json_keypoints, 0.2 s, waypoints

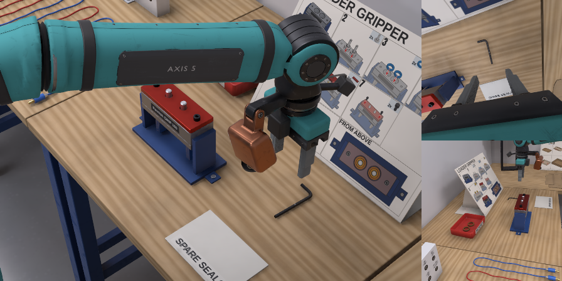R 581 -208 150, 0 0 -100, -7 -100 0, 60. Camera -18 -731 956, 45 56 -70, 77 -63 0
{"arm": {"points": [581.2, -208.0, 270.0, 584.2, -168.2, 150.0, 578.3, -247.6, 150.0]}}

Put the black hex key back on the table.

{"arm": {"points": [563.4, -208.2, 341.5, 566.4, -168.5, 221.6, 560.5, -247.9, 221.5]}}
